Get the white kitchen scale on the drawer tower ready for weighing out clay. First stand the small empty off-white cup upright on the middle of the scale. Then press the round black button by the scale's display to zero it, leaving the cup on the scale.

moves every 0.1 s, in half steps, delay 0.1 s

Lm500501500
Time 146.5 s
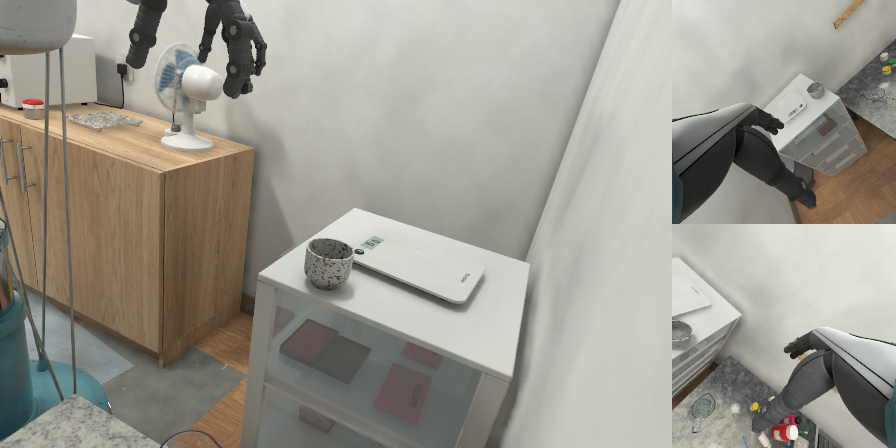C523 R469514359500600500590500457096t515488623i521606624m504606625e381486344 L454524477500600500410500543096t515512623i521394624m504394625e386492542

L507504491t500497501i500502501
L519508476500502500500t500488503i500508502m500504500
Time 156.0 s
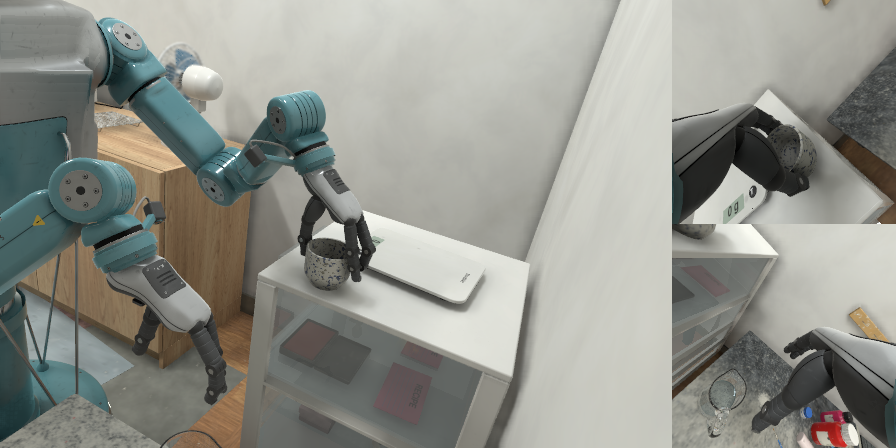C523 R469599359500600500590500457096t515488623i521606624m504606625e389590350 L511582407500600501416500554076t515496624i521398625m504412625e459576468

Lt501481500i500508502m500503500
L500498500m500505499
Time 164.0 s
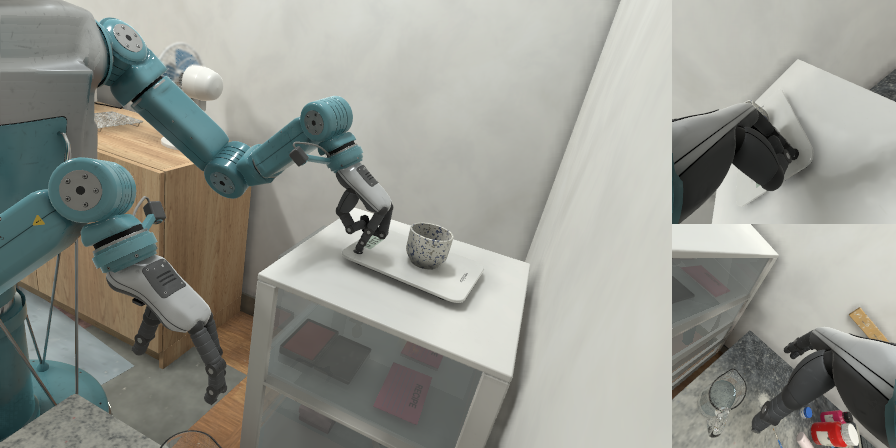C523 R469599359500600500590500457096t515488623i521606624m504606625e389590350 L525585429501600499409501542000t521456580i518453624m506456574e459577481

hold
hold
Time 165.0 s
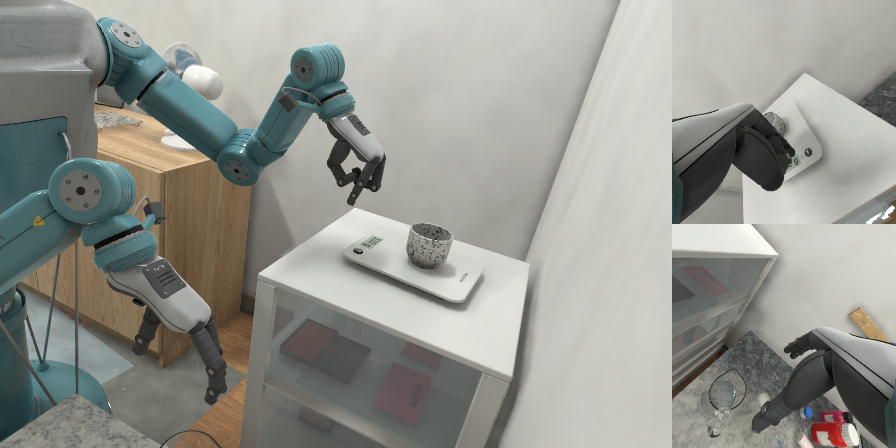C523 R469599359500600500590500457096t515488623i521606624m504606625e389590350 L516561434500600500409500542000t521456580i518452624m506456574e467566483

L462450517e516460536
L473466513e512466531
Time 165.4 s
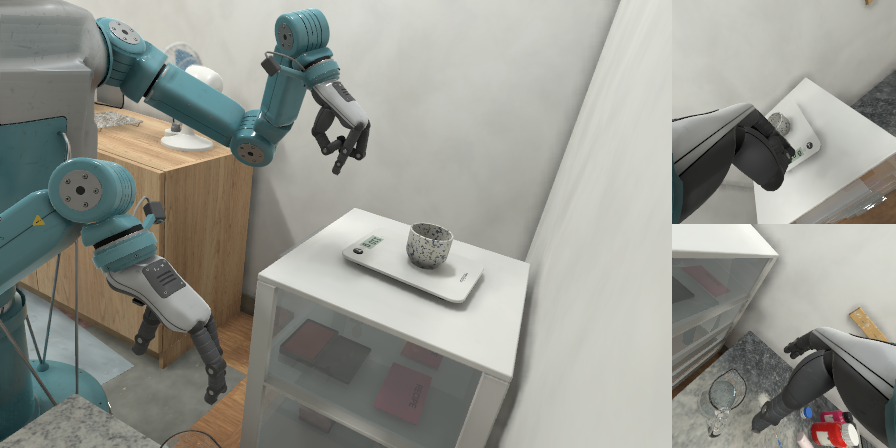C523 R469599359500600500590500457096t515488623i521606624m504606625e389590350 L510553437500600501409499542000t521456580i518452625m506456574e469559490

hold
hold
Lt500500502i499497501m500500501
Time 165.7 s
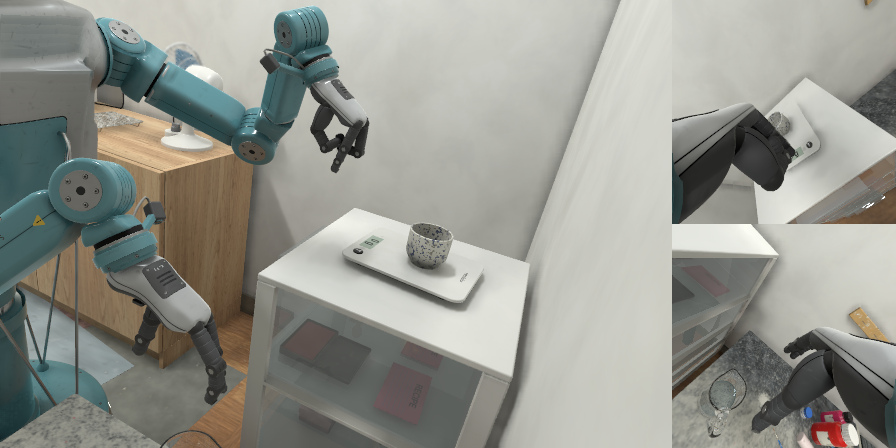C523 R469599359500600500590500457096t515488623i521606624m504606625e389590350 L510553437499600501409499542000t521456580i518452625m506456574e469559490

Lt499502518i499483504m500499512
Lt497519538i500466504m499491532
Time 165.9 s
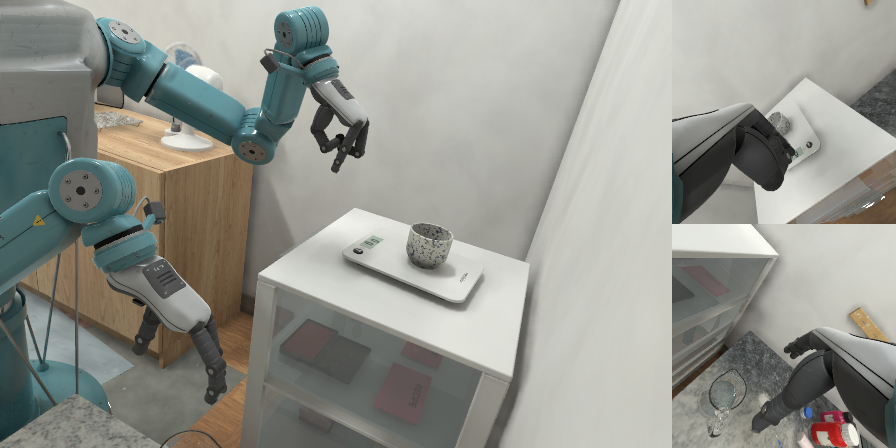C523 R469599359500600500590500457096t515488623i521606624m504606625e389590350 L510553437499600501409499542000t521456581i517451625m506456575e469559490

Lt495542541i502456501m498462546
Lt495552526i504460497m498441538
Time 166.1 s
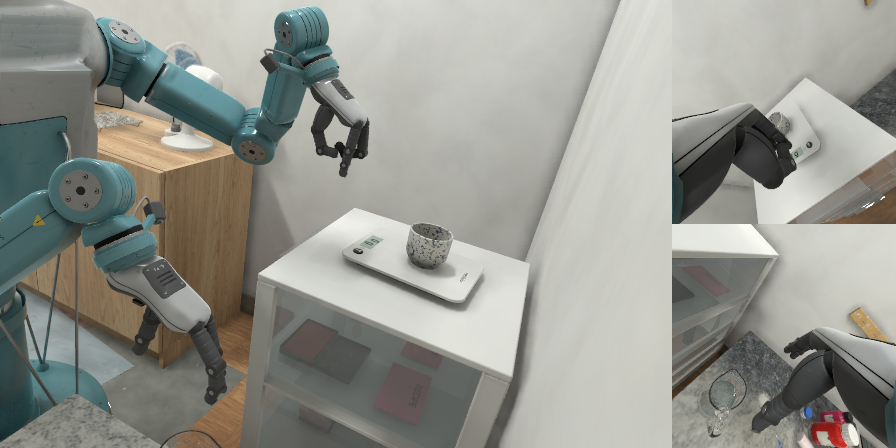C523 R469599359500600500590500457096t515488623i521606624m504606625e389590350 L510553437499600501409499542021t518471616i517423629m505447607e469559490

Lt497537508i503474496m499447519
Lt499520498i503485496m500470503
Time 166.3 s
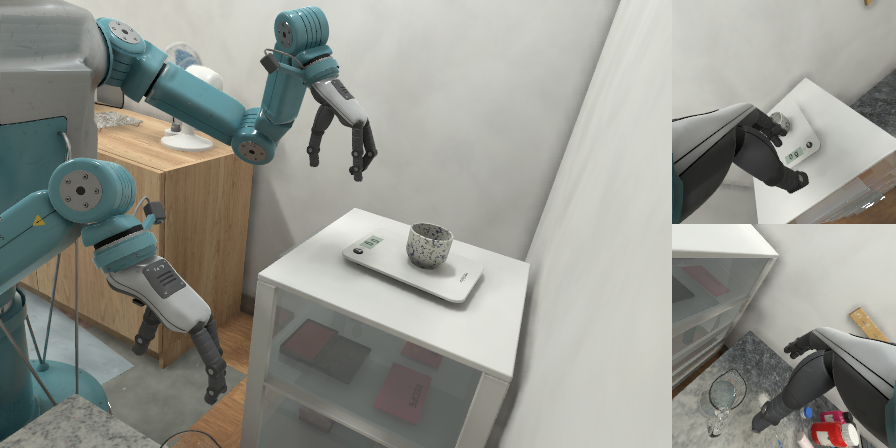C523 R469599359500600500590500457096t515488623i521606624m504606625e389590350 L510553437499600501409499542087t515504625i520400626m504404626e469559490

Lt500508498m500489499
hold
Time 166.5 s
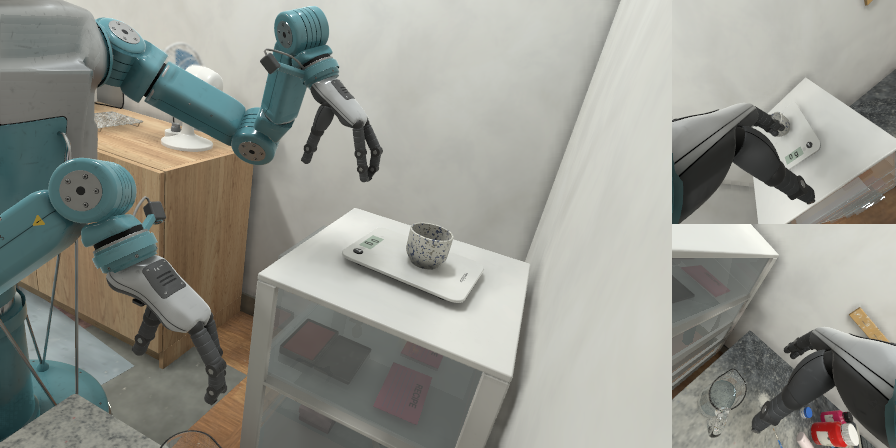C523 R469599359500600500590500457096t515488623i521606624m504606625e389590350 L510553437499600501409499542096t515510624i521397625m504395625e469559490

hold
hold
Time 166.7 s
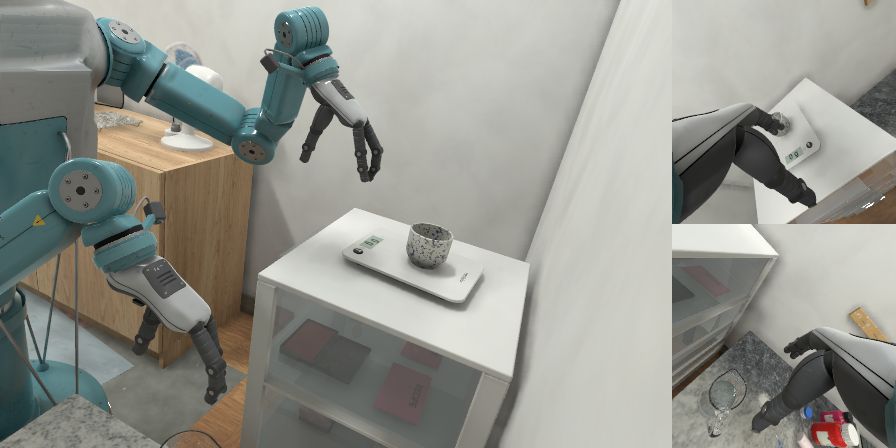C523 R469599359500600500590500457096t515488623i521606624m504606625e389590350 L510553437499600501409499542096t515511623i521396625m504394625e469559490

hold
hold
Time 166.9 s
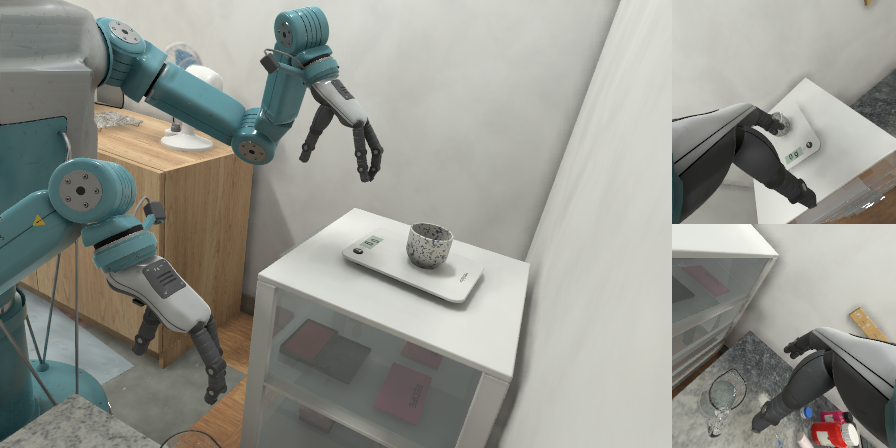C523 R469599359500600500590500457096t515488623i521606624m504606625e389590350 L510553437499600501409499542096t515512623i521396625m504394625e469559490

hold
hold
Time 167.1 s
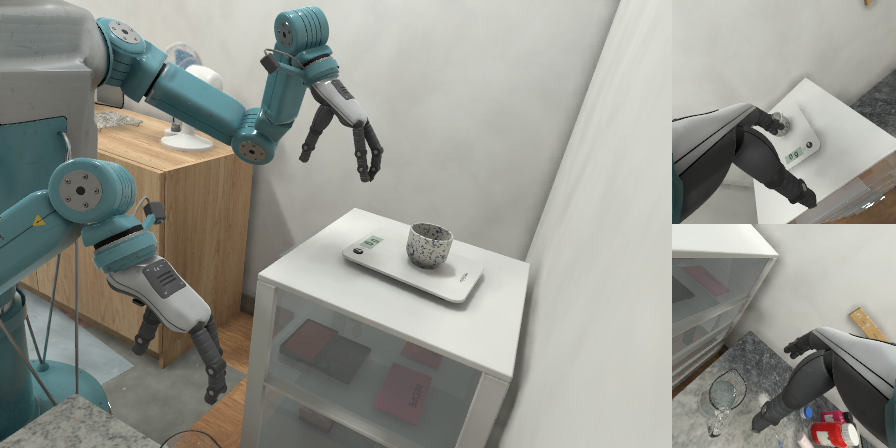C523 R469599359500600500590500457096t515488623i521606624m504606625e389590350 L510553437499600501409499542096t515512623i521396625m504394625e469559490

hold
hold
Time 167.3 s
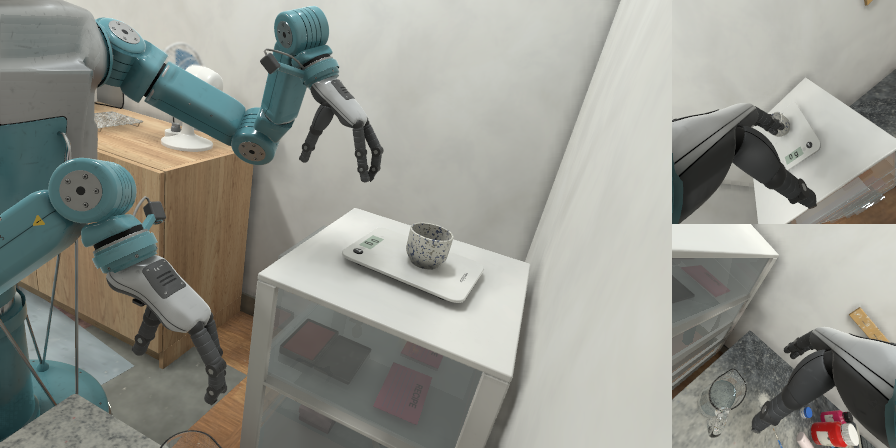C523 R469599359500600500590500457096t515488623i521606624m504606625e389590350 L510553437499600501409499542096t515512623i521396625m504394625e469559490

hold
hold
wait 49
done
